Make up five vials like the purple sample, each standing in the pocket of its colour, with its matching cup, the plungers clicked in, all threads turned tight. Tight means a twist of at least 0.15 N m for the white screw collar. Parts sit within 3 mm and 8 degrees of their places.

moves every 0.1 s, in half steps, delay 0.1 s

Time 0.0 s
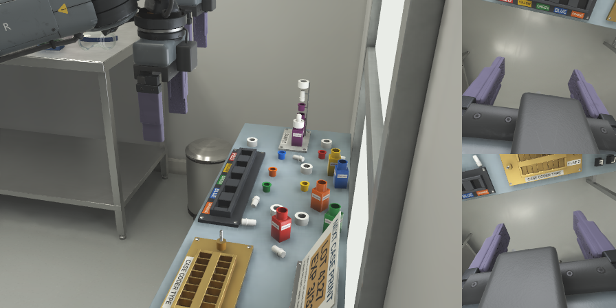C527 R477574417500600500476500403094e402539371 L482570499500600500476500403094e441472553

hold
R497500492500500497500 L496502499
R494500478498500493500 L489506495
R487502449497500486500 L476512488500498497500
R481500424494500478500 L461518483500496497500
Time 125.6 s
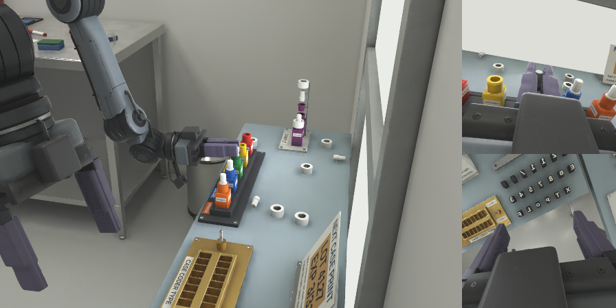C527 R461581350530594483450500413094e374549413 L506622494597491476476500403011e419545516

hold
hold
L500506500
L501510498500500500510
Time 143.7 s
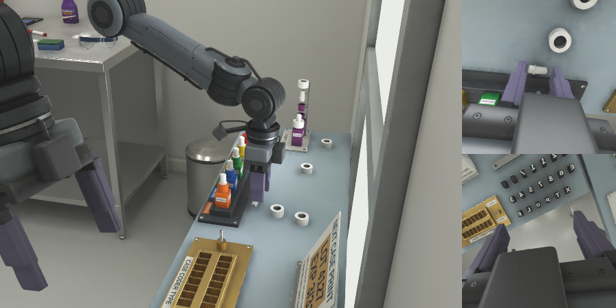C527 R461581350530594483450500413094e374548413 L517639472500600500469500405036e442550510

L502500501
L500502500
L499508502
L500516500
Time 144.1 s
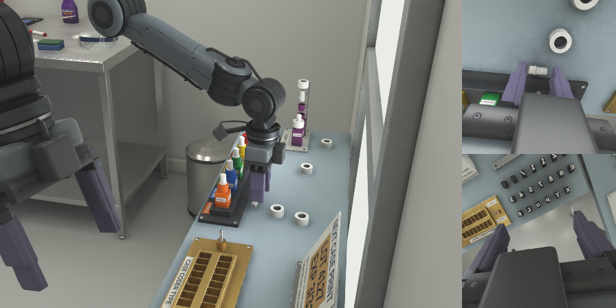C527 R461581350530594483450500413094e374548413 L517640472500600501469500405036e442550509

L502522501
L502526501
L500522500
L500512500
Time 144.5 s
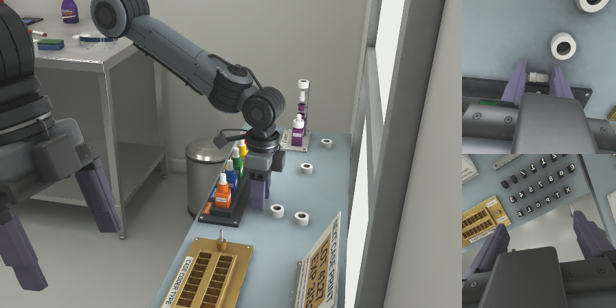C527 R461581350530594483450500413094e374548413 L517645473500600501469500405036e444551509

L500504500
hold
L500500500500500500490
hold
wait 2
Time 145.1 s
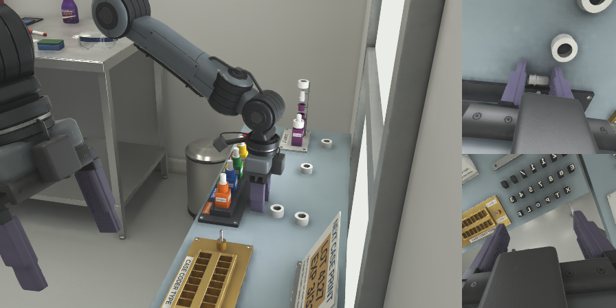C527 R461581350530594483450500413094e374548413 L517646472500600501469500405036e445551508

hold
hold
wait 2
L502492501500498500500
L505482503500492500500
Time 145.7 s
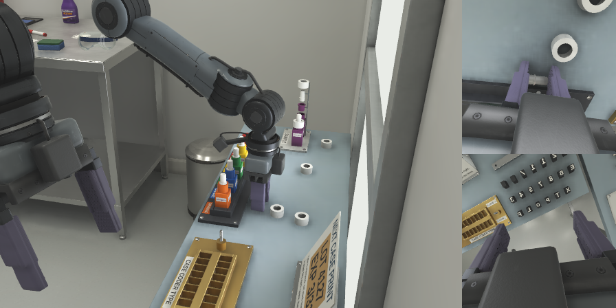C527 R461581350530594483450500413094e374548413 L517646472500600501469500405029e445551508

L521476511500474500500
L539476520500454500500
L561486530500432500500
L569502532500420500500
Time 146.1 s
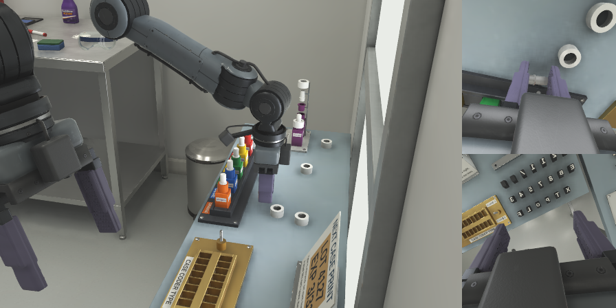C527 R461581350530594483450500413094e374548413 L524641476500600500495500400029e447551504

L554518526502436501500
L534526518502460501500
L515522510500480500500
L505512503
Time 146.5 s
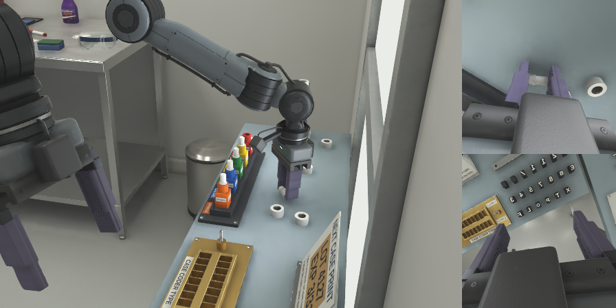C527 R461581350530594483450500413094e374548413 L534644481499600500535501406029e455551498

hold
hold
L500500500
hold
L500500500500500500510
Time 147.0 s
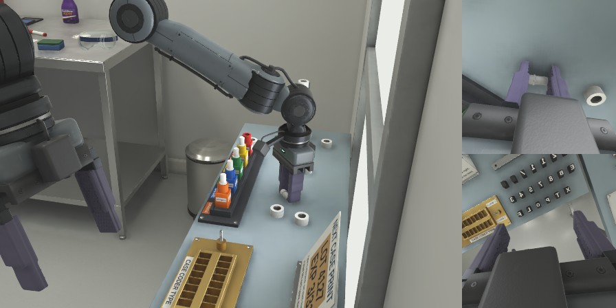C527 R461581350530594483450500413094e374548413 L534646481499600500538500407029e456550497

L500500500500500500507
hold
hold
L500498500
L500484500
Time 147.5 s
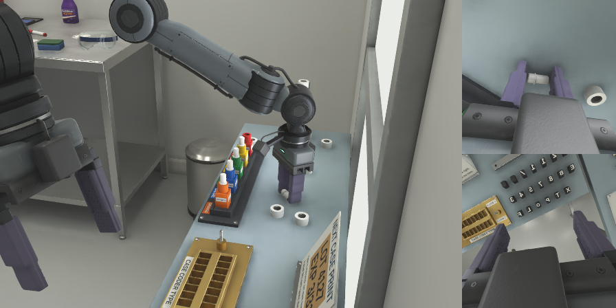C527 R461581350530594483450500413094e374548413 L534646481499600500538500407036e456550497

L500470500500506500488
L497472496500536500500
L499478493500570500500
L497486492500592500500
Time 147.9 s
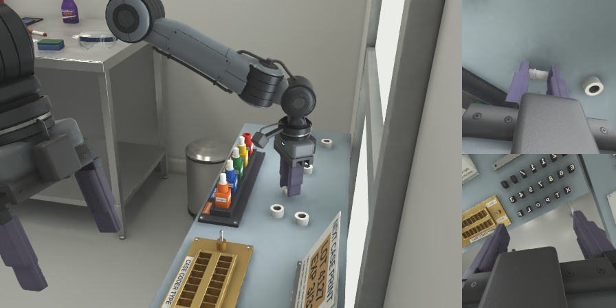C527 R461581350530594483450500413094e374548413 L534641481499600500526500404029e454551500

L497490492500602500500
L497494492498606499500
L497494492497604501500
L496494491499600502500
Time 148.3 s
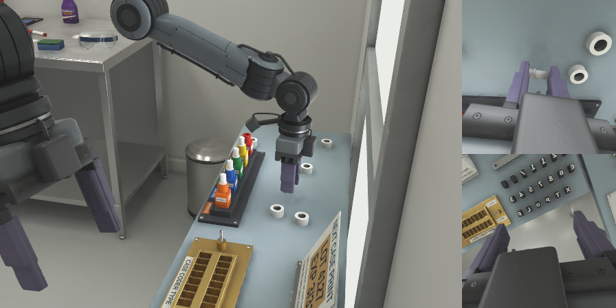C527 R461581350530594483450500413094e374548413 L534638479500600501453501412028e455551508

L498494490500592500500
L498502495500560500500
L498510499500526500500
L498508499499508502500
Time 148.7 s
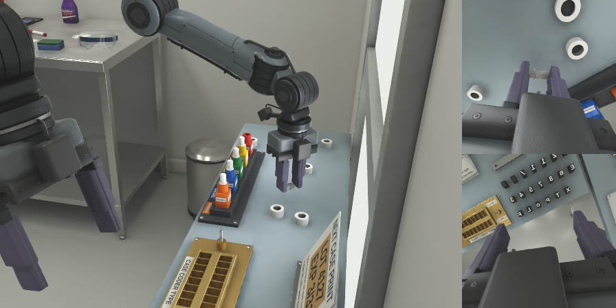C527 R461581350530594483450500413094e374548413 L533638477500600501409500459028e459550514

hold
hold
hold
L501498498500512500500
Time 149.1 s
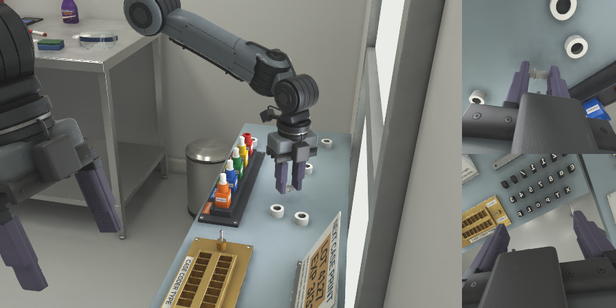C527 R461581350530594483450500413094e374548413 L533639477499600500407499462028e460550514

L501496498500526500500
L500494500500550500500
L496496498498574499500
L496498498498586499500
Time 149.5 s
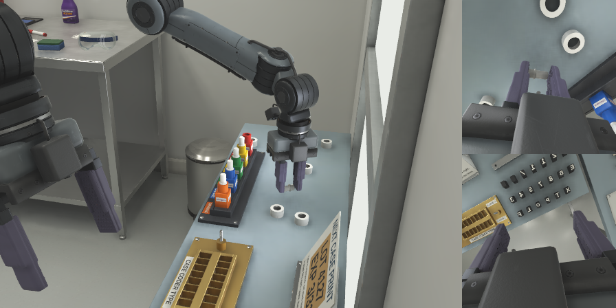C527 R461581350530594483450500413094e374548413 L533638477500600501401500483028e462549516

L497498496499590502500
L497498496499592502500
L497498496498592499500
L496498500500588500500
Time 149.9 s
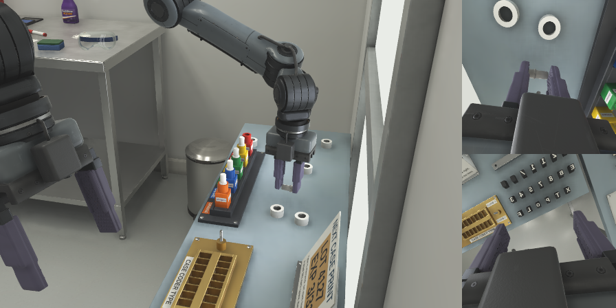C527 R461581350530594483450500413094e374548413 L532637476500600500413500550028e470547523

L496498498500580500500
L499504497499552502500
L498512499499520502500
L498510499e496502498
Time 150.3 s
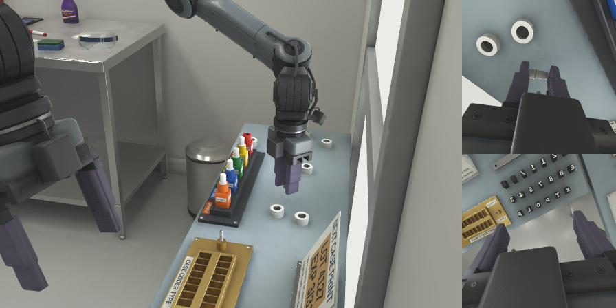C527 R461581350530594483450500413094e374548413 L532638476500600500454500589028e479543528

hold
L500500500500500500500
hold
L502500501500498500500
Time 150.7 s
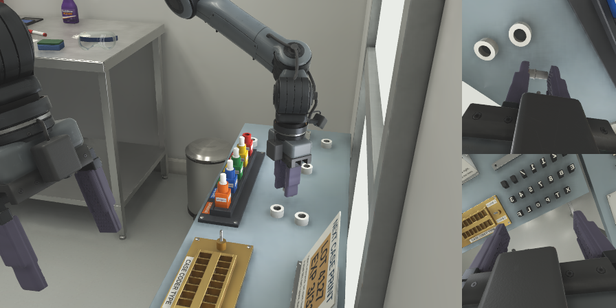C527 R461581350530594483450500413094e374548413 L531639476500600500455500590028e479543527

L502500501500484500500
L502502505500466500500
L503506511500442500500
L505508516501420498500
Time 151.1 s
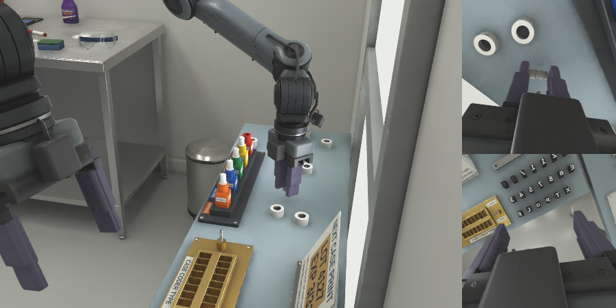C527 R461581350530594483450500413094e374548413 L532639477499600500439500580028e476544526

L506508519501410498500
L503510520500410500500e453518478
L504510518500410500500
L505510516500412500500
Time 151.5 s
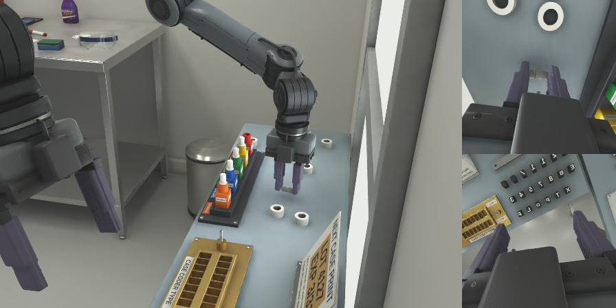C527 R461581350530594483450500413094e374548413 L533641480500600499405500532028e468547523

L506510514501432498500
L503512511503456499500
L500510504500478500500
L502508501
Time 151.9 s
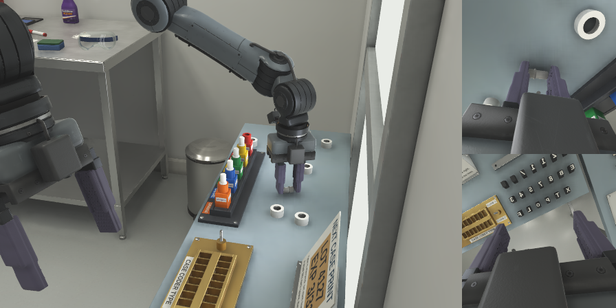C527 R461581350530594483450500413094e374548413 L534643483500600500402500480029e463549519

hold
hold
L500508500501502498510
hold
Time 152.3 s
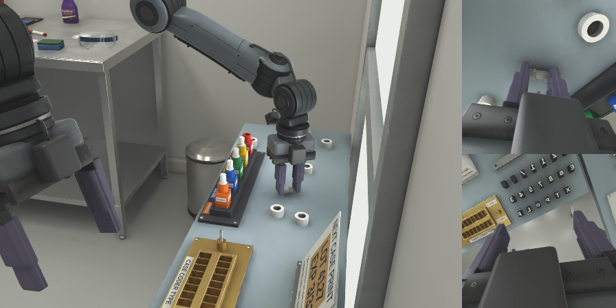C527 R461581350530594483450500413094e374548413 L534643483500600500403500476028e463549518

hold
hold
hold
hold
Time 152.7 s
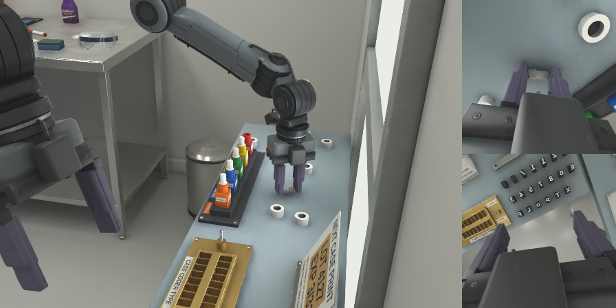C527 R461581350530594483450500413094e374548413 L534644484500600500403500476039e463549519

L503494499
L501478498
L500464500500502500485
L499472502500512500500
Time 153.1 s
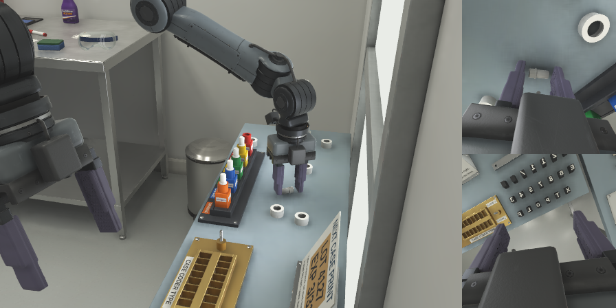C527 R461581350530594483450500413094e374548413 L534642483501600500403501477039e462549519

L497486501499526502500
L495494502499550502500
L495496502500574500500
L494498503500588500500
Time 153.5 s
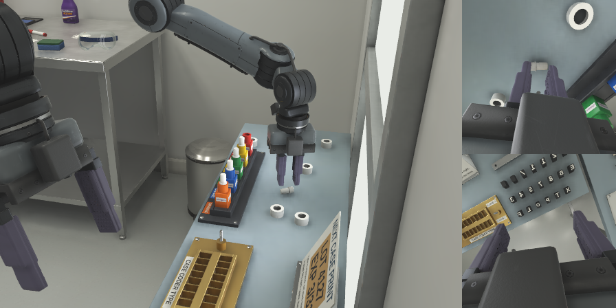C527 R461581350530594483450500413094e374548413 L533638484500600500400500506024e464548523

L494498503500592500500
L494498503500592500500e536482535
L494496503500592500500
L492496503500588500500
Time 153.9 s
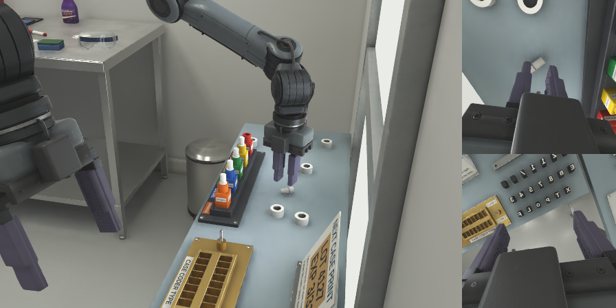C527 R461581350530594483450500413094e374548413 L532638484500600500422500563024e470545529

L494498503499580502500
L496506503499552502500
L499512502500522500500
hold
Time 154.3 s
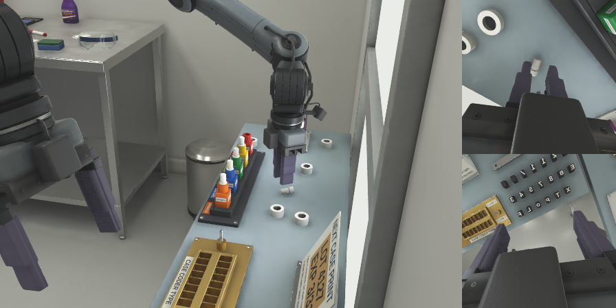C527 R461581350530594483450500413094e374548413 L531638485500600500469500595024e478541535

hold
hold
hold
L500508496500508500500
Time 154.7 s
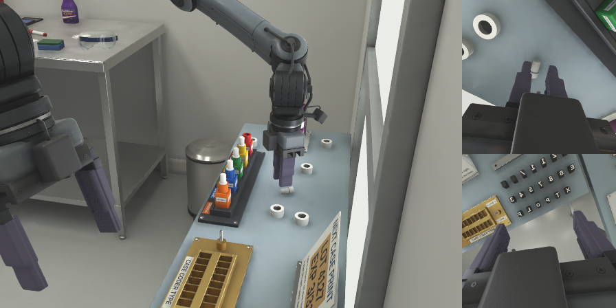C527 R461581350530594483450500413094e374548413 L531639485500600500471500596024e478541535

L500516491500514500500
L500526496
L498530499
L500524500
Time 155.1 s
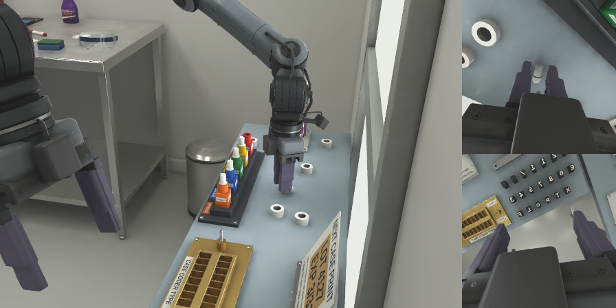C527 R461581350530594483450500413094e374548413 L531642484500600500477500597024e480541534

L501514498
hold
hold
L500500500500500500476
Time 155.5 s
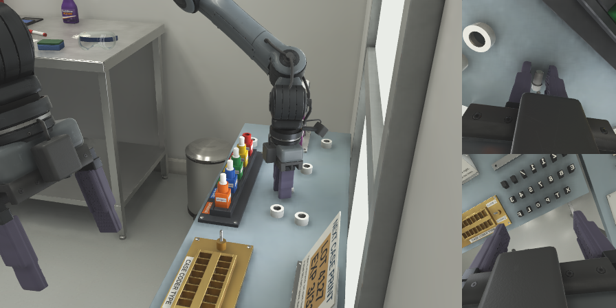C527 R461581350530594483450500413094e374548413 L531646484500600500477500597024e480541532

hold
hold
hold
hold
hold
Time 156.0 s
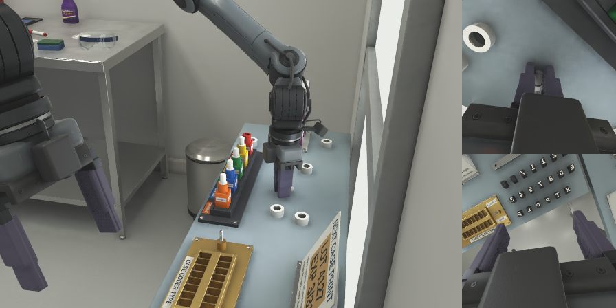C527 R461581350530594483450500413094e374548413 L531646484500600500477500597011e480541532

hold
hold
L500486500497494496500e485502512
L500468500493486492500e469500529
L498448504484462478500e438494562
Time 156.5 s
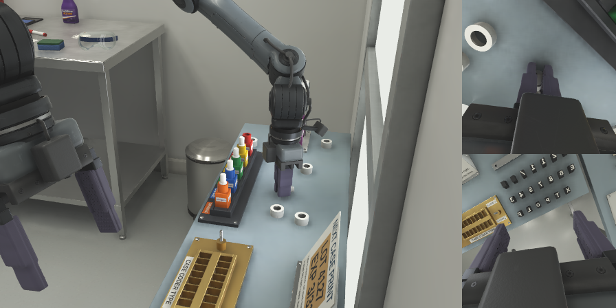C527 R461581350530594483450500413094e374548413 L531644484501600499475501597011e479541533

L497430505472438467500e405484591
L490428515460428464500e387472596
L488434523451424463500e377466580
L486444531442424468500e369466556
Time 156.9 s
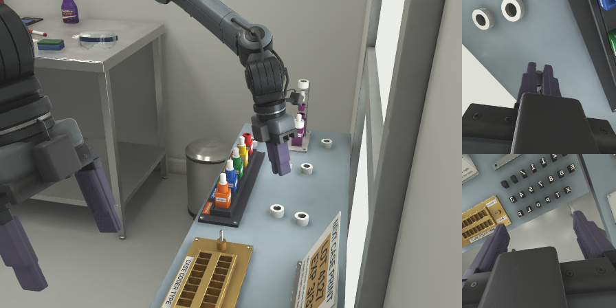C527 R461581350530594483451500413094e374548413 L530631485525596485442527577011e461538550

L485452537436428471500
L484460544431434473500
L481468549425438475500
L479474552419444478500
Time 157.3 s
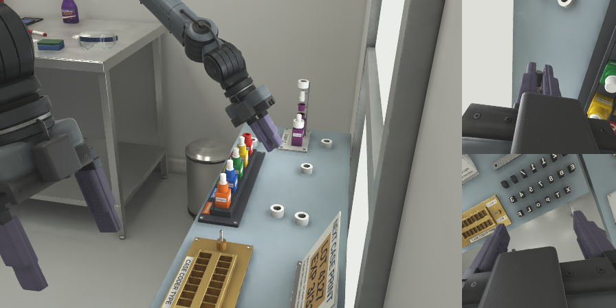C527 R461581350530594483450500413094e374548413 L526620493557575467425564516011e433531557

L477480553414452482500
L476484555411462485500
L473488556407468488500
L470494561404478490500
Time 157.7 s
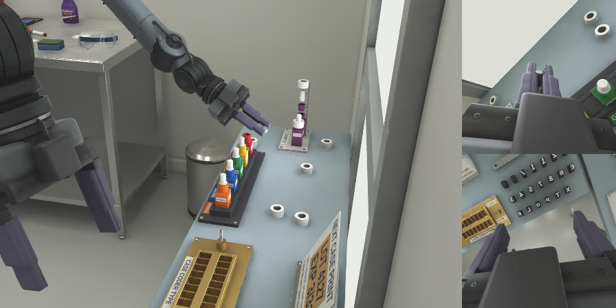C527 R461581350530594483450500413094e374548413 L521615505580539455441561448011e416530550

L468500565405486491500
L474508563419492491500
L478518551436498494500
L489522530462502496500
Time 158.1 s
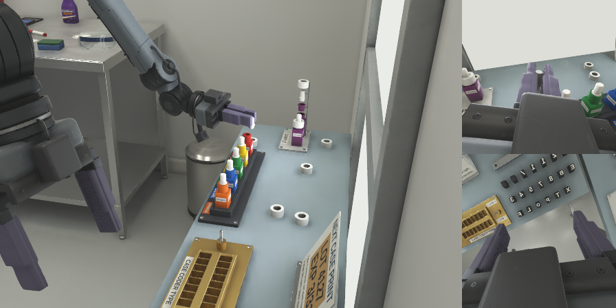C527 R461581350530594483450500413094e374548413 L514616520588497452453509412011e425539541

L499520511486502497500
L502512501
hold
hold
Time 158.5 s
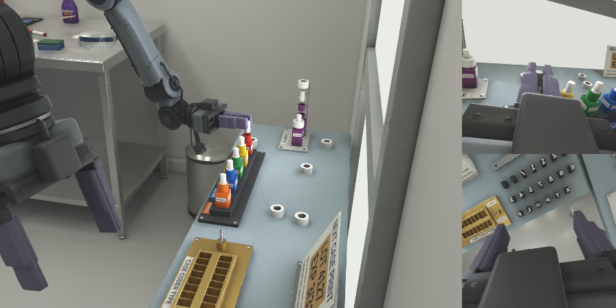C527 R461581350530594483450500413094e374548413 L513619523587490452452500412011e431541540

hold
L500504500
L499510502
L499512502
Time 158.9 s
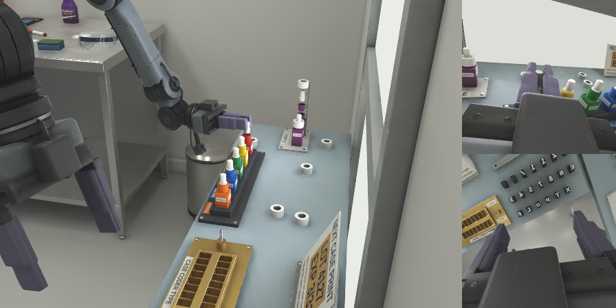C527 R461581350530594483450500413094e374548413 L513620523587490452452500412011e431542540

L500512500
L500508500
hold
hold
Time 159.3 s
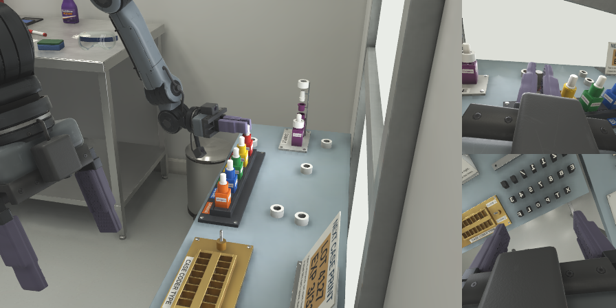C527 R461581350530594483450500413094e374548413 L513622523587490452452500412011e435543538

hold
L498510499501500503500
L497520501503500504500
L498520499503500504500
L497526501
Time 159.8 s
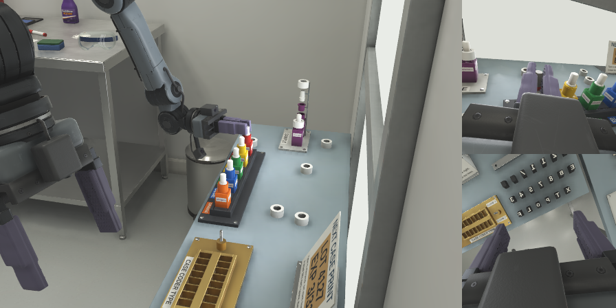C527 R461581350530594483450500413094e374548413 L513623523587490452452500412011e436543538

L496526498504498509500
L496522500504498509500
L496514500503498506500
L498504499502500505500
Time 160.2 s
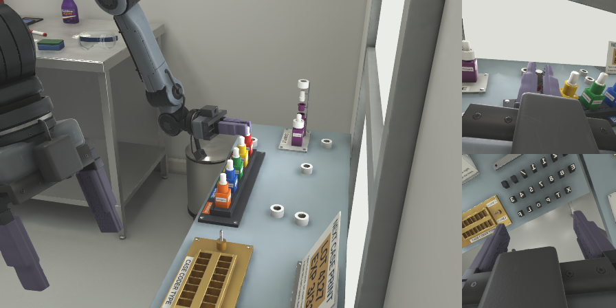C527 R461581350530594483450500413094e374548413 L513623523587489452452500412011e438544537

L500494500501500503500
L499488502
L500490500
L500496500
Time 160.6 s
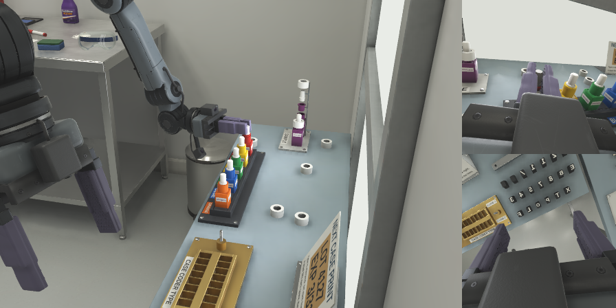C527 R461581350530594483450500413094e374549413 L513622523587490452452500412011e435543539

hold
hold
L500506500
L500510500500500500510
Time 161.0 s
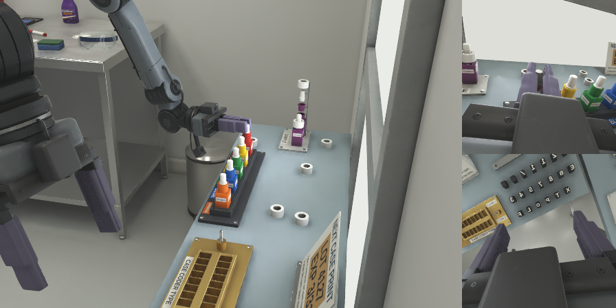C527 R461581350530594483450500413094e374548413 L513622523587490452452500412011e435543538

L500508500
hold
hold
L503498499
